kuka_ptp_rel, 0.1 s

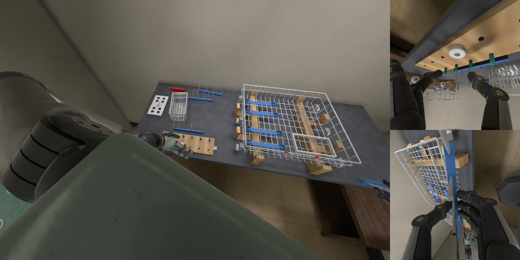R joints 97 98 -97 109 -55 20 -94, 488 -446 289, 46 46 -76, -78 -20 -60, 9, tips 0 -15 145, 23 12 146, 0 12 147, -23 12 147. L joints 23 87 -93 134 21 -29 -33, 349 283 79, 61 -26 -75, 38 92 -1, 49, tips 0 34 145, 23 -101 131, 0 -33 147, -23 -102 129. Torso joints 850. Base. Camera 110 36 733, 45 29 -85, 54 -84 0

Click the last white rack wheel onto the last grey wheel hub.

R: GRIP(0.0)
L: PTP_REL {A1 -0.12, A2 0.00, A3 -0.12, A4 -0.14, A5 0.24, A6 0.20, A7 -0.13}
L: GRIP(49.4)
